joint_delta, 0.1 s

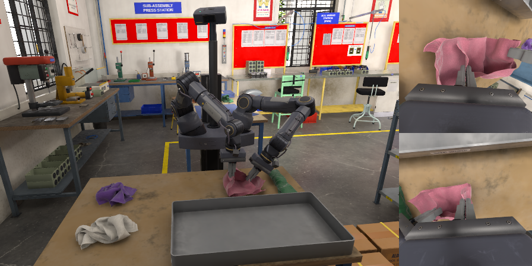R joints -17 64 11 75 -36 57 46, 533 8 104, 0 -3 -100, 1 -100 3, 2. L joints 45 72 53 96 -53 43 26, 485 105 51, 0 -61 -80, 0 -80 61, 2. Torso joints 581. Base. Camera 1583 -213 665, -95 7 -32, 8 100 -3

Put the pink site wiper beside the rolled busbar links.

R493514499489500498505498 L498501479497485493500503 B500500500
